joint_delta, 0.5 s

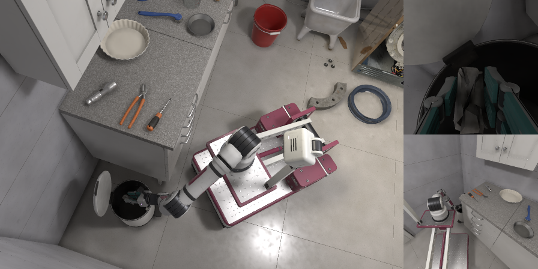R joints -16 107 -19 80 42 -46 -127, 865 -136 396, 66 -48 -57, -74 -53 -41, 33. Torso joints 324. Camera 793 294 2264, -24 -30 -92, -89 45 9

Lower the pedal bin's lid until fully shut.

R500501501500499498502543
